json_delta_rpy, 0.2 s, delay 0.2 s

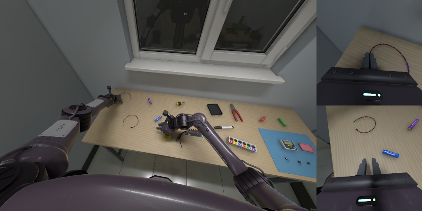R 468 63 73, 17 65 -74, 97 -25 0, 16. L 734 492 15, 74 22 -64, 29 -96 0, 2. Camera 131 14 710, 63 10 -77, 16 -99 0

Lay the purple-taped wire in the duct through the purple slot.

{"left": {"position": {"x": 0.9, "y": -5.6, "z": 26.2}, "rotation": {"roll": 0.0, "pitch": -0.2, "yaw": -1.6}, "grip": 0.03}}
